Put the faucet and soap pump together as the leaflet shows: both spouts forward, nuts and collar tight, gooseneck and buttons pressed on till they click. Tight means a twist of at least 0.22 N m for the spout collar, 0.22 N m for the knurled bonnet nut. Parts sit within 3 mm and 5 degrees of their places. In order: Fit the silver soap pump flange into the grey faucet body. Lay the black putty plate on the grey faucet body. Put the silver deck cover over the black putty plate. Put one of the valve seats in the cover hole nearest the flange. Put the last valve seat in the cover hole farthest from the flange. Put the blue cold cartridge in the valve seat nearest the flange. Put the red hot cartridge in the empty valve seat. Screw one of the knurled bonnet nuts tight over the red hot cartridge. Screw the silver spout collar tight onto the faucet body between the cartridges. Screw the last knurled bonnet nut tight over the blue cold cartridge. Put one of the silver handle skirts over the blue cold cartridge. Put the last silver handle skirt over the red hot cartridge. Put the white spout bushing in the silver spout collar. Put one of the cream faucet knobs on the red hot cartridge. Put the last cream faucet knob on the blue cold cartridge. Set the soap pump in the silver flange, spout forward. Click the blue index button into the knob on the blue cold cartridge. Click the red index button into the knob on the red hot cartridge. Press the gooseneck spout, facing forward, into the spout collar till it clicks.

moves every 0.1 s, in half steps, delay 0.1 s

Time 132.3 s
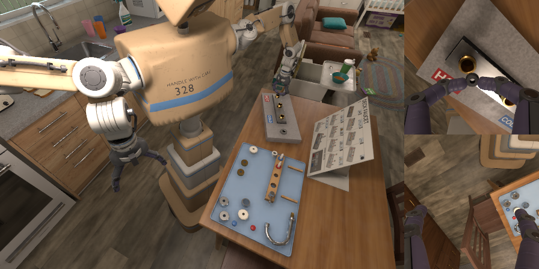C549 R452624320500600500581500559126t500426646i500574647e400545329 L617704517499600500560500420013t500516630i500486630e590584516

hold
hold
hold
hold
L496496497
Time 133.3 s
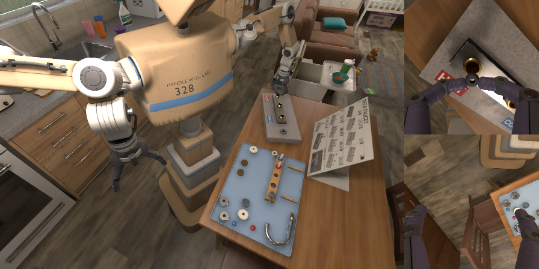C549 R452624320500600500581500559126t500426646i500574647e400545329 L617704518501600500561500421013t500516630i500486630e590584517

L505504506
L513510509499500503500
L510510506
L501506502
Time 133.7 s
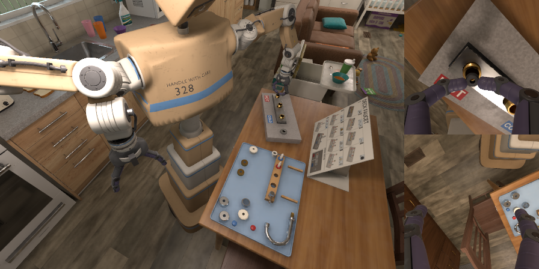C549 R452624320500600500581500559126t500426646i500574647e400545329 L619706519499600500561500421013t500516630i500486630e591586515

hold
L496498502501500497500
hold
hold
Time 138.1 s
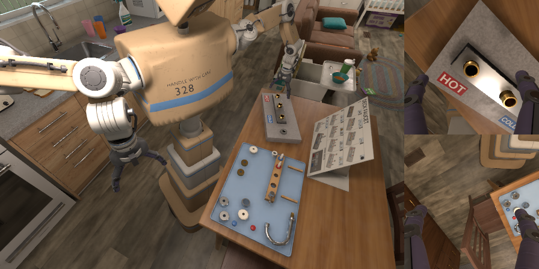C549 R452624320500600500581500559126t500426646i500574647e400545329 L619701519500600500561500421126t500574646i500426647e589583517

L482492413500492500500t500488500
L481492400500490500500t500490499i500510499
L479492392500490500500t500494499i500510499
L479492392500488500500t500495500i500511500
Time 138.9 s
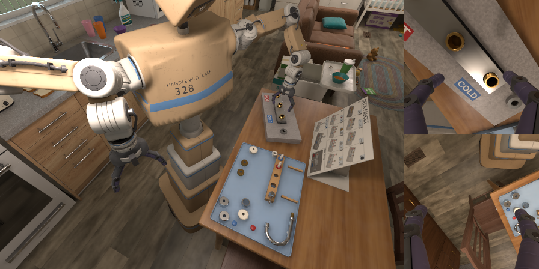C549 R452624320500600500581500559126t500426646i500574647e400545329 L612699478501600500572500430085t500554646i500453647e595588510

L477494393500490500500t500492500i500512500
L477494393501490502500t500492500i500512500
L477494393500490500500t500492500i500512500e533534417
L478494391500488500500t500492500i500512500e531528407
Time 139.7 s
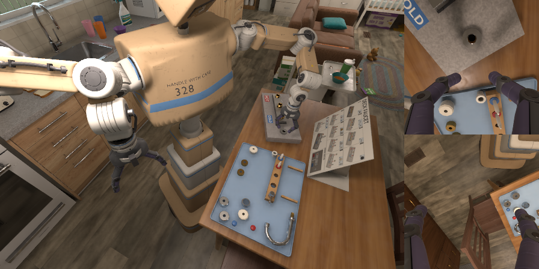C549 R452624320500600500581500559126t500426646i500574647e400545329 L603698430500600500582500443038t500531646i500477647e608602476

L478500395500490500500t500493498i500513496
L480502399499490498500t500495500i500501500
L481506416499490498500t500492498i500510497
L486510443t500485495i500518492
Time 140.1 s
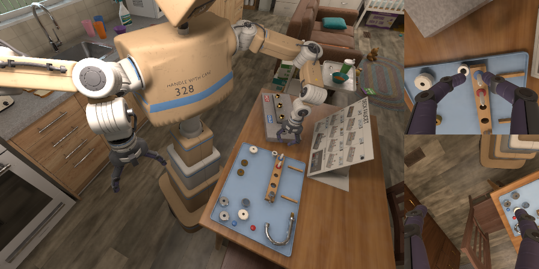C549 R452624320500600500581500559126t500426646i500574647e399545329 L599698406500600501586500449021t500522645i500485645e607606453

L491506469497496499500t500500501i500496501
hold
hold
Li500493502
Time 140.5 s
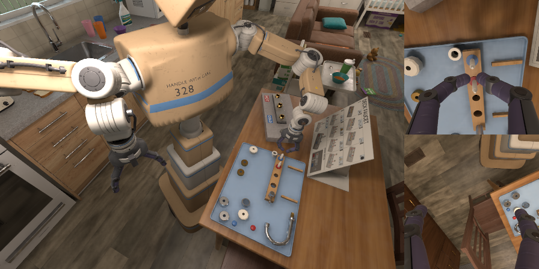C549 R452624319500600500581500559126t500426646i500574647e399545329 L597700398500600500588500453014t500517645i500487645e605608446

hold
hold
L499498503
L500498504
hold
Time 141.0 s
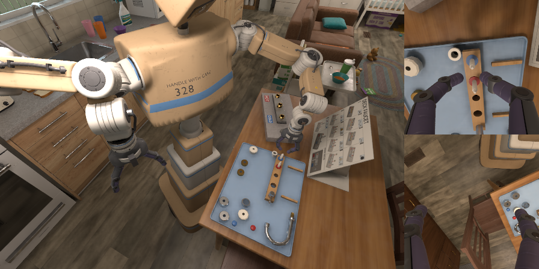C549 R452624320500600500581500559126t500426646i500574647e399545329 L598700398500600500588500453023t500520646i500480647e605608446

hold
hold
L501514502
L501532502
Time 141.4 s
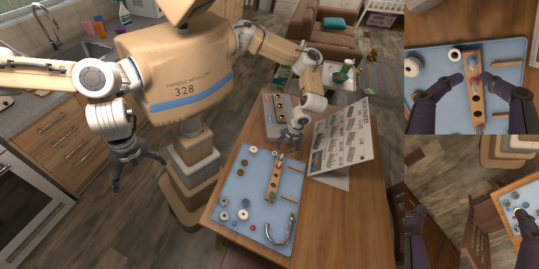C549 R452624320500600500581500559126t500426646i500574647e399545329 L598700398500600500588500453023t500520646i500480647e605608446

L498536501
L498530501500500500500
L499528503
L499528503
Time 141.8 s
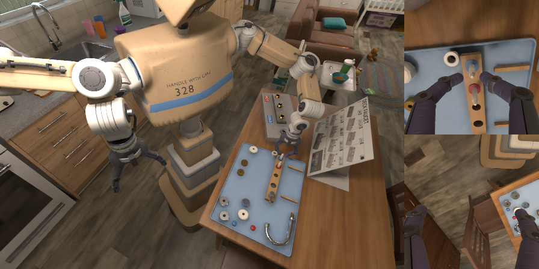C549 R452624320500600500581500559126t500426646i500574647e399545329 L598708398500600500588500453023t500520646i500480647e603612445

L499528503
L498526501
L498516501
hold
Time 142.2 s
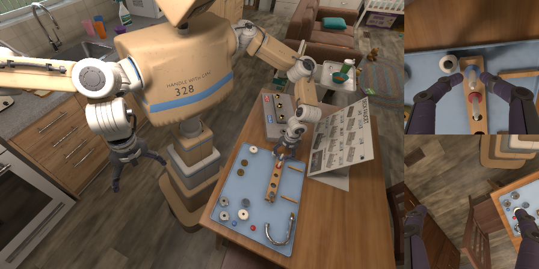C549 R452624320500600500581500559126t500426646i500574647e399545329 L598715398500600500588500453023t500520646i500480647e601615443

hold
Lt500495500i500505500
hold
Lt500494500i500505500
Lt500495500i500505500
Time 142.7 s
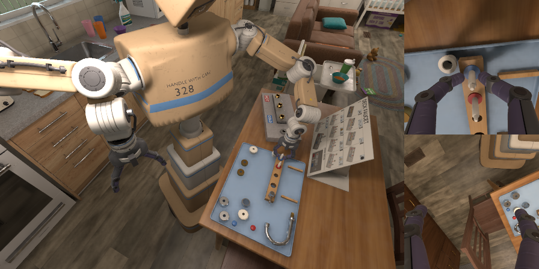C549 R452624320500600500581500559126t500426646i500574647e399545329 L598715398500600500588500453017t500517646i500483647e601616443

Lt500495500i500505500
Lt500495500i500505500
Lt500499500i500501500
Lt500495498i500507497
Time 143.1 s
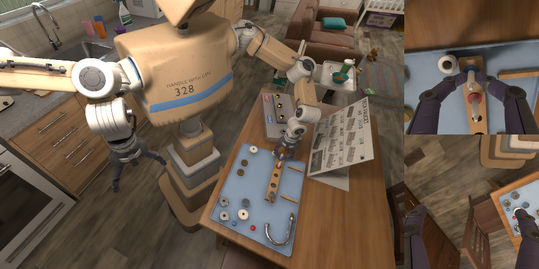C549 R452624320500600500581500559126t500426646i500574647e399545329 L598715398500600500588500453008t500512647i500487647e601616443

Lt500491495i500513494
Lt500488494i500517492
Lt500489495i500516493
hold
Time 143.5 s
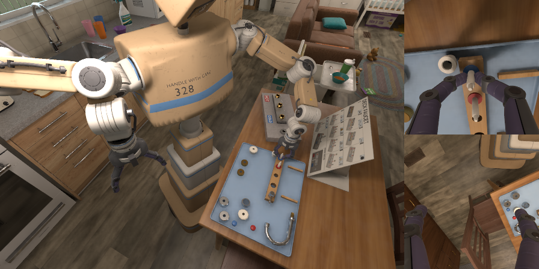C549 R452624320500600500581500559126t500426646i500574647e399545329 L598715398500600500588500453006t500510646i500488646e601616443

Li500516493
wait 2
L499474503
L499454507
L504452531500504500500
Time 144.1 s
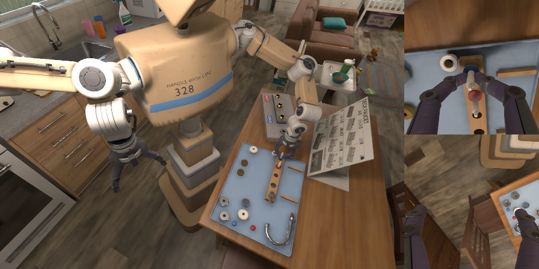C549 R452624319500600500581500559126t500426646i500574647e399545329 L598711398500600500588500453005t500510646i500488646e602615444

L511460559500508500500
L516464583501512502500
L519470595501514502500e520466583
L520472601501514502500
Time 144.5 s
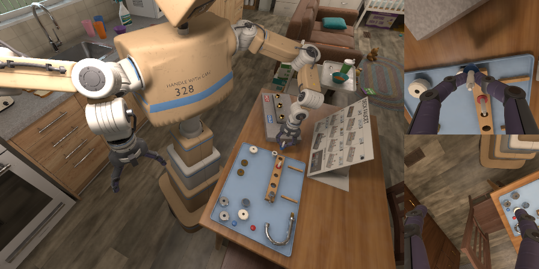C549 R452624320500600500581500559126t500426646i500574647e399545329 L601703412500600500585500447005t500510646i500488646e606609456

L520472601501514502500
L519474604500516500500
L517476600500516500500
L519478600501514502500
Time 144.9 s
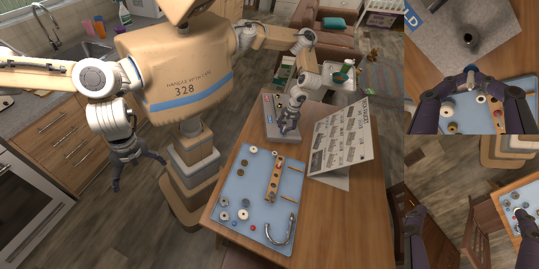C549 R452624320500600500581500559126t500426646i500574647e399545329 L605698435501600499578499437005t500510646i500488646e608601478

L519480600503514501500
L518482602500514500500
L518486598500514500500
L515496582500512500500
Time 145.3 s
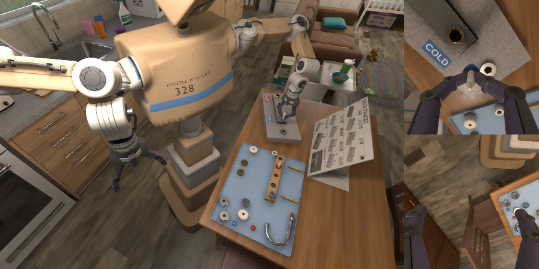C549 R452624320500600500581500559126t500426646i500574647e400545329 L610694457500600500571500429005t500510646i500488646e603594498

L511504559500508500500
L504504531502504499500
hold
L498498501500500500500
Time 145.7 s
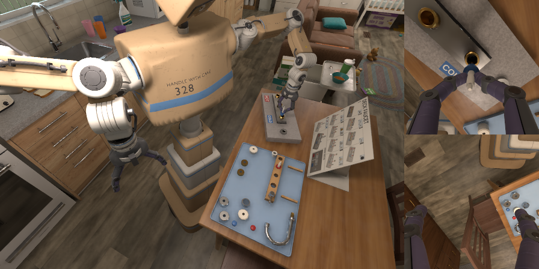C549 R452624320500600500581500559126t500426646i500574647e400545329 L612695467500600500567500425005t500510646i500488646e598590506

hold
hold
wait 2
L496496497
hold
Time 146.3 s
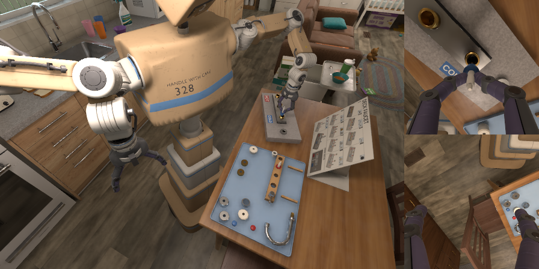C549 R452624320500600500581500559126t500426646i500574647e400545329 L612695467500600500567500426005t500510646i500488646e598590506

hold
hold
L507504505504500503500
L516510510504500505500
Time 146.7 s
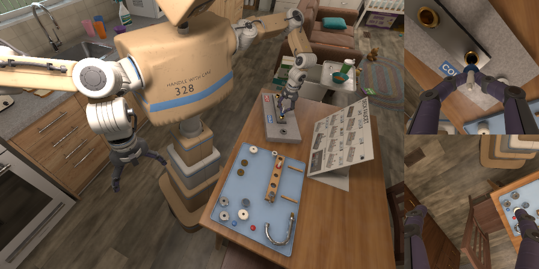C549 R452624320500600500581500559126t500426646i500574647e400545329 L612695467500600500567500426005t500510646i500488646e598590506

L511510508504500503500
L502506504
hold
hold
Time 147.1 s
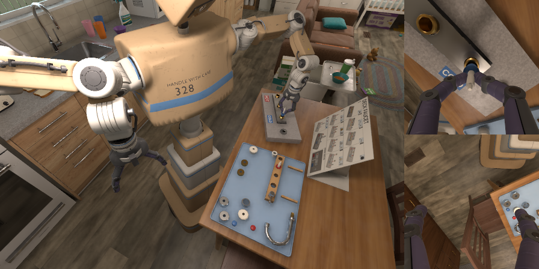C549 R453624320500600500581500559126t500426646i500574647e400545329 L614698468497600503567504426005t500510646i500488646e600591504

hold
hold
L498500501
L498502501
L498504501
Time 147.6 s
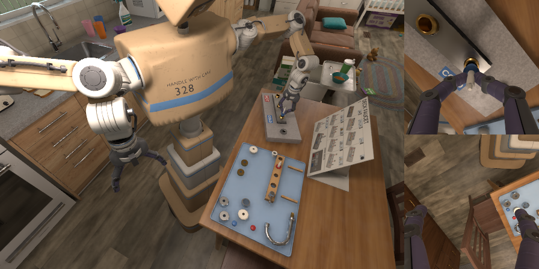C549 R452624320500600500581500559126t500426646i500574647e400545329 L614698468498600503567504426005t500510646i500488646e600592503

L498506501
L497506499
L498506501
L498506501
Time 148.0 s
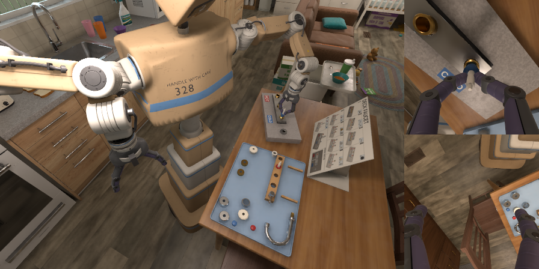C549 R452624320500600500581500559126t500426646i500574647e400545329 L614700468498600503567504426005t500510646i500488646e600592503

L496506500
L496506500
L498506501
L498506501
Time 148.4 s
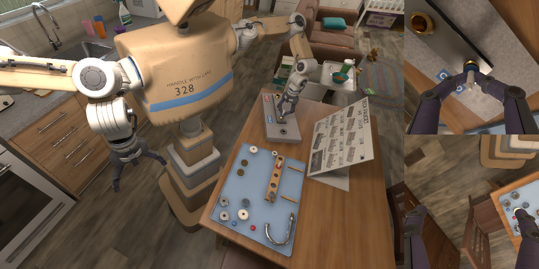C549 R452624320500600500581500559126t500426646i500574647e400545329 L614702468498600503567504426005t500510646i500488646e600593502

L498506501
L498504501
hold
L498496501
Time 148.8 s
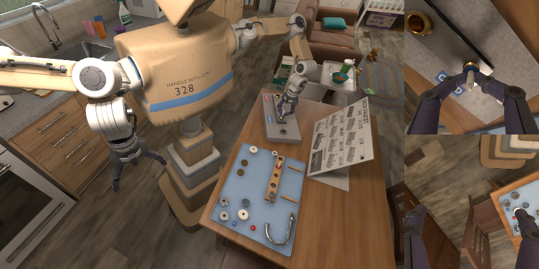C549 R452624320500600500581500559126t500426646i500574647e400545329 L614703468498600503567504426005t500510646i500488646e601594501

hold
L498498501
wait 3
Lt500493497i500512495
Lt500498499i500504499
Lt500501500i500499500
Lt500503500i500497500
Lt500506500i500495500
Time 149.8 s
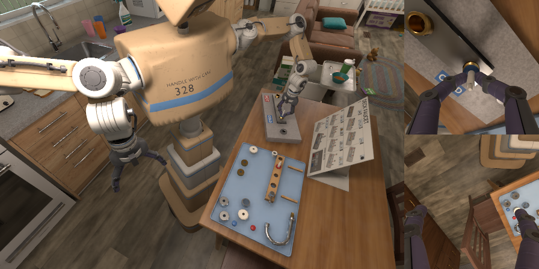C549 R452624320500600500581500559126t500426646i500574647e400545329 L614703468498600503567504426008t500512646i500487647e601594501

Lt500507500i500494500
Lt500505500i500496500
Lt500502500
L498492501
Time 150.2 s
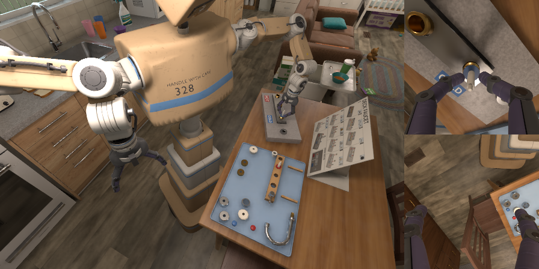C549 R452624320500600500581500559126t500426646i500574647e400545329 L614703468498600503567504426020t500519646i500482646e601594501

L497468499
L496446497
L492446488
L489456472t500502500i500498500
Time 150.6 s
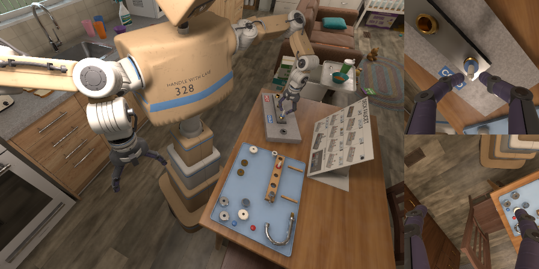C549 R452624320500600500581500559126t500426646i500574647e400545329 L614696468498600503567503426020t500519646i500482646e600591504

L483472442500498500500
L476488414i500499500
L472496405500498500500
L472498405
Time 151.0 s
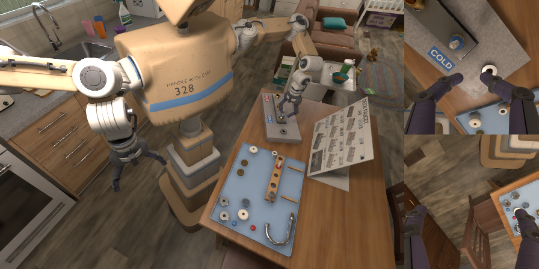C549 R452624320500600500581500559126t500426646i500574647e400545329 L610692453498600502568503426024t500521646i500480647e602593498

L472500405499498498500
L471502403499496498500
L470504401
L472504405e510512402
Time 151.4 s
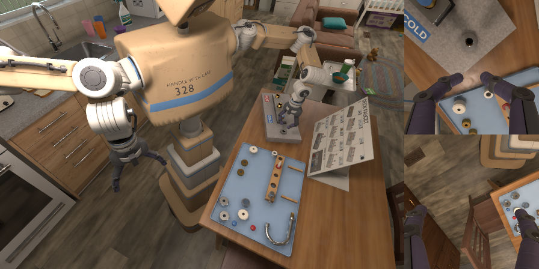C549 R452624320500600500581500559126t500426646i500574647e400545329 L605692432499600502569502428024t500521646i500480647e608600481

L472504405497498499500e505500400
L472504405e498496399
L470508406499498498500e488504397
L473510408499498498500e480512403
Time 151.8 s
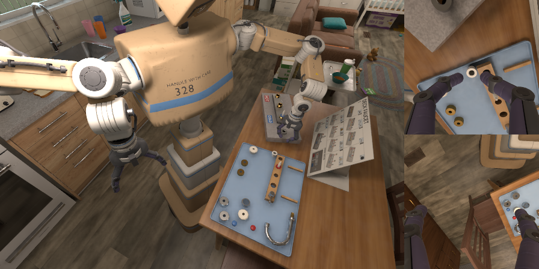C549 R452624320500600500581500559126t500426646i500574647e399545329 L599694410499600501570502429024t500521646i500480647e609601459

L472512405497498499500
L473514413497498499500
L479518433499498498500
L485518452
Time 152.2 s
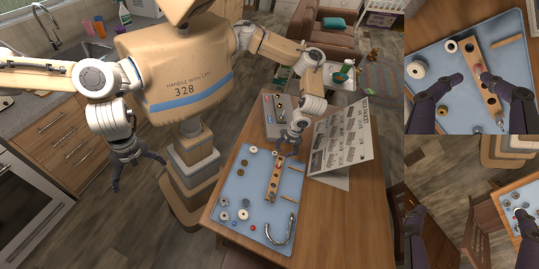C549 R452624319500600500581500559126t500426646i500574647e399545329 L593698390499600501571501430024t500521646i500480647e603604439

L493510477
L498500496497500499500
hold
hold
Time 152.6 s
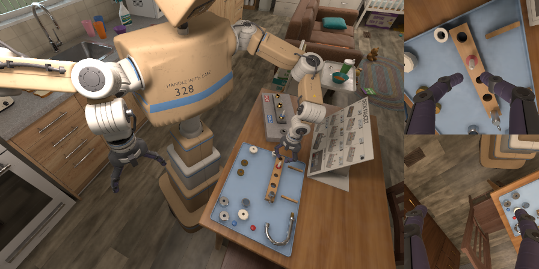C549 R452624319500600500581500559126t500426646i500574647e399545329 L592700386500600500572500430024t500521646i500480647e599606432

L499498503
hold
L500498504
hold
hold
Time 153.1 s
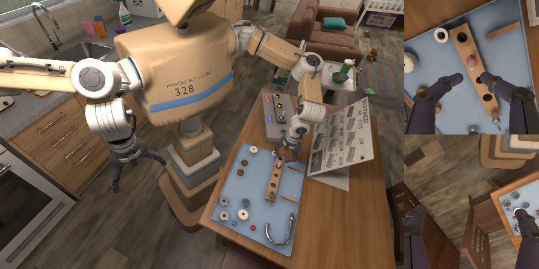C549 R452624319500600500581500559126t500426646i500574647e399545329 L592700386500600500572500430024t500521646i500480647e600606433

L499500503
L499514503
L499530503
L499534503
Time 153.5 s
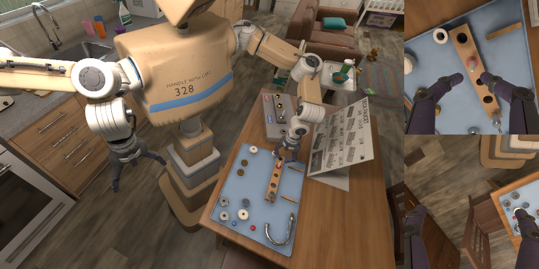C549 R452624320500600500581500559126t500426646i500574647e399545329 L592703386500600500572500430024t500521646i500480647e599607432

L499530503
L499530503
L498528501
L499528503
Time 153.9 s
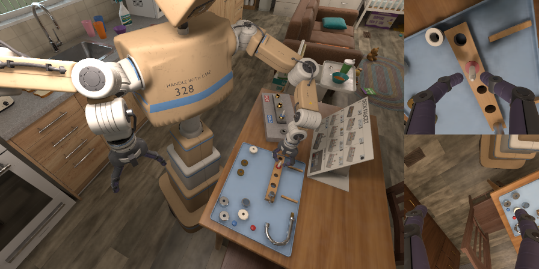C549 R452624319500600500581500559126t500426646i500574647e399545329 L592710386500600500572500430024t500521646i500480647e597611431

L499526503
L499514503
hold
hold
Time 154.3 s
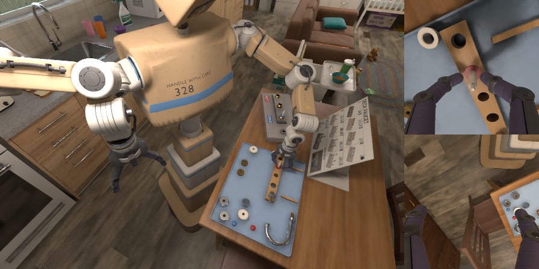C549 R452624319500600500581500559126t500426646i500574647e399545329 L592715386500600500571500430024t500521646i500480647e595614430

Lt500495500i500505500
hold
Li500505500
Lt500495500i500505500
